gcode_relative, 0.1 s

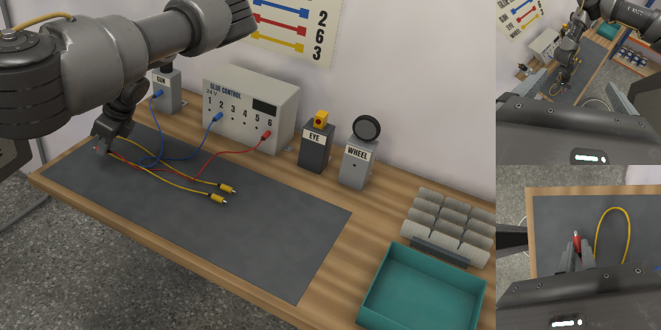R 447 -38 906, -4 38 -92, 99 11 0, 13. L 332 4 1369, 30 -69 -66, -95 -30 -12, 110. Base. Camera -284 -674 1618, 73 27 -63, 39 -92 6

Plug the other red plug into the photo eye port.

T1 G91 G1 X6.1 Y-21.6 Z10.9 A0.0 B-0.1 C-6.3 S0.0
